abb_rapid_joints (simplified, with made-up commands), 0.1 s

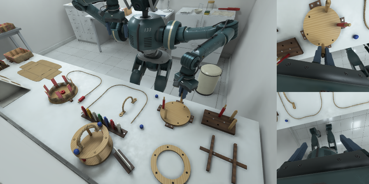R joints 140 28 -90 107 -41 98 -97, 281 -66 1105, 0 0 -100, 0 -100 0, 110. L joints -38 113 35 104 106 -81 -4, 420 397 885, 1 0 -100, -51 -86 0, 12. Torso joints 265. Base. Camera 955 458 1407, -61 -38 -69, -47 88 -7
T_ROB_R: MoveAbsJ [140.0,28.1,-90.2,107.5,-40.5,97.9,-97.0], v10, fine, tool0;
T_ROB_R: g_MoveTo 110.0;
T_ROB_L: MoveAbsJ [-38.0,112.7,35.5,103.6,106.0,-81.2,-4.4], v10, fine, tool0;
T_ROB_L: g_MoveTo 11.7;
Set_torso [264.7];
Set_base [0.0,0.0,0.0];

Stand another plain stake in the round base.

T_ROB_L: MoveAbsJ [-38.8,115.3,36.0,108.7,107.0,-78.4,1.9], v300, fine, tool0;
T_ROB_L: g_MoveTo 0.0;
Set_base [-0.1,0.0,0.0];
